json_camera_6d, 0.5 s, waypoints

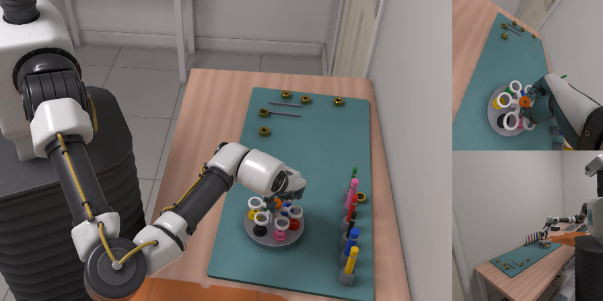R 114 118 1139, 0 72 69, 56 -57 60, 10, tips 14 29 124, 15 65 125, 6 44 65, -10 41 58, -21 41 53. Base. Camera 970, 0 -72 -69
{"arm": {"position": [0.114, 0.118, 1.139], "rotation": [-0.827, -0.391, 0.404, 0.562, -0.572, 0.597], "gripper": 0.010, "thumb": [0.014, 0.029, 0.124], "index": [0.015, 0.065, 0.125], "middle": [0.006, 0.044, 0.065], "ring": [-0.010, 0.041, 0.058], "little": [-0.021, 0.041, 0.053]}, "base": [0.000, 0.000, 0.000]}

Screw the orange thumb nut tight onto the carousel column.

{"arm": {"position": [0.113, 0.117, 1.139], "rotation": [-0.559, -0.574, 0.599, 0.829, -0.389, 0.401], "gripper": 0.000, "thumb": [0.020, 0.062, 0.110], "index": [0.021, 0.032, 0.110], "middle": [0.007, 0.045, 0.062], "ring": [-0.011, 0.043, 0.056], "little": [-0.022, 0.042, 0.051]}, "base": [0.000, 0.000, 0.000]}
